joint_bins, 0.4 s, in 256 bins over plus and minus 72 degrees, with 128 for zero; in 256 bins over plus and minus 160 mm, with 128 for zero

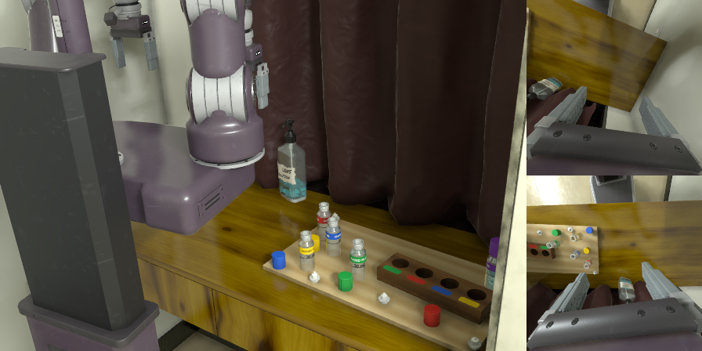R joints -25 5 17 116 0 42 25, 345 -57 375, 0 0 -100, 0 100 0, 94. L joints 18 17 12 96 0 55 -18, 435 309 411, 0 0 -100, 0 100 0, 94. Torso joints 824. Base. Camera -734 -704 770, 79 44 -42, 46 -88 -6

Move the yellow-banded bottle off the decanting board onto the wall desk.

137 128 138 137 128 108 134 198 128 128 128 128 128 128 128 255 128 128 128 128
